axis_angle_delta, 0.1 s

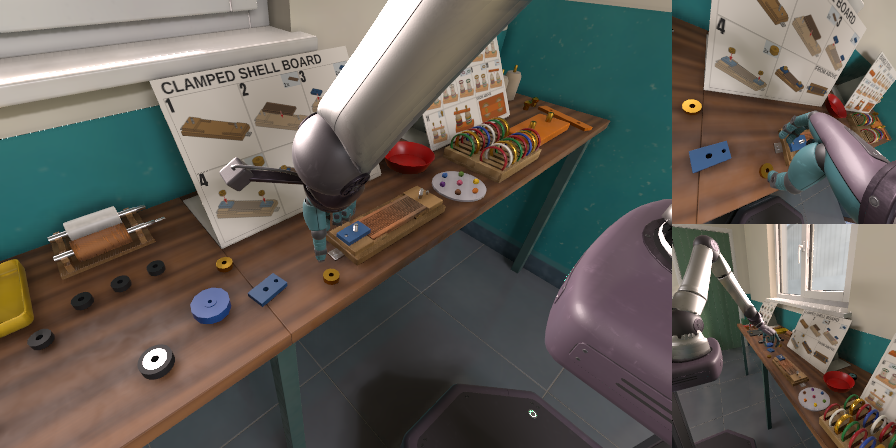R 445 214 86, -1 0 -100, 80 -60 0, 53, tips 15 13 124, 24 81 125, 6 81 125, -10 40 66, -22 39 59. Base. Camera 125 453 446, 59 -50 -64, -63 -77 2

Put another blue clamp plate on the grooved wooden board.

position: 1.9 5.2 -0.6; rotation: 0.01 -0.01 1.00 27.5; gripper: 5.1; thumb: 0.0 0.1 0.0; index: 0.0 0.0 0.0; middle: 0.0 0.0 0.1; ring: 0.0 0.0 0.0; little: 0.0 0.0 0.0
base: 0.0 0.0 0.0
